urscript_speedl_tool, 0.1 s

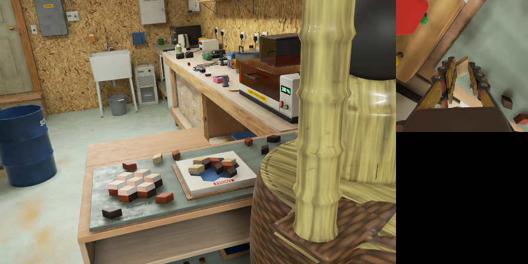R 431 415 1162, 0 100 0, -55 1 -84, 25. Base. Camera 499, -3 35 94, 100 7 0

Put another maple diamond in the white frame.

speedl(in_tool([-0.100, 0.135, -0.051, 0.00, 0.07, -0.59]), a=5)
rq_move(223)
set_base([0.000, 0.000, 0.00])
